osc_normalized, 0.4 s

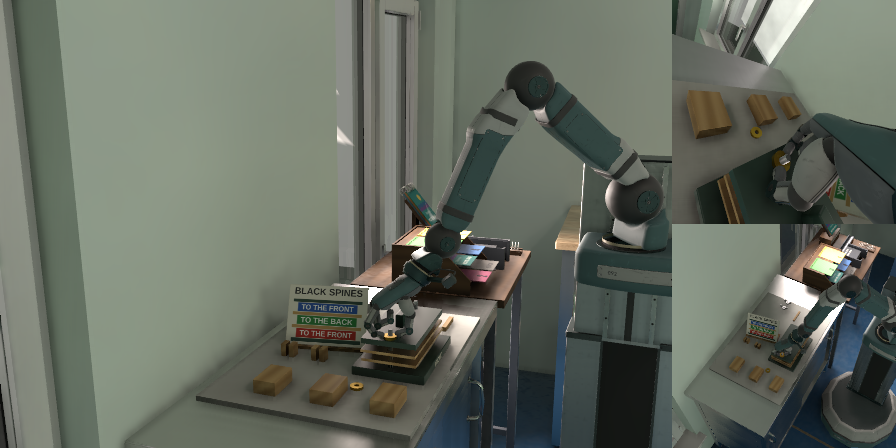R 359 -442 94, 1 -1 -100, 53 -85 1, 11, tips 17 28 106, 17 65 108, 6 45 63. Base. Camera 1677 62 667, -88 -42 -22, -42 91 -2

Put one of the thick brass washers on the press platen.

[0.000, 0.000, 0.000, 0.000, 0.000, 0.000, 0.77, -0.004, -0.046, 0.017, -0.008, 0.054, 0.023, 0.000, 0.000, 0.000, 0.000, 0.000, 0.000]
